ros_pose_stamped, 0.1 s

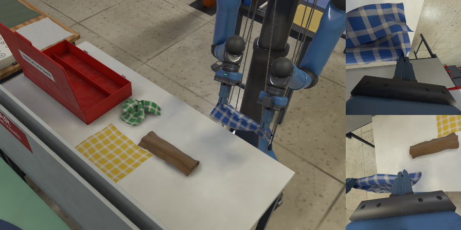R 422 -137 298, 53 0 -85, -34 -91 -21, 2. L 501 44 299, 51 -2 -86, 45 86 25, 2. Base. Camera 1490 -24 1305, -66 -20 -72, -31 95 3
right_pose: {position: {x: 0.4219, y: -0.1368, z: 0.2982}, orientation: {x: -0.941, y: 0.199, z: -0.268, w: 0.057}}
right_gripper: {position: 0.0023}
left_pose: {position: {x: 0.5012, y: 0.0442, z: 0.2994}, orientation: {x: 0.258, y: 0.929, z: 0.060, w: 0.261}}
left_gripper: {position: 0.0024}
base: {forward: 0.0000, left: 0.0000, turn_left: 0.000}

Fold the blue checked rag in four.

right_pose: {position: {x: 0.4225, y: -0.1376, z: 0.2973}, orientation: {x: -0.941, y: 0.200, z: -0.267, w: 0.055}}
right_gripper: {position: 0.0000}
left_pose: {position: {x: 0.5028, y: 0.0447, z: 0.2986}, orientation: {x: 0.258, y: 0.928, z: 0.063, w: 0.260}}
left_gripper: {position: 0.0000}
base: {forward: -0.0001, left: 0.0001, turn_left: 0.000}
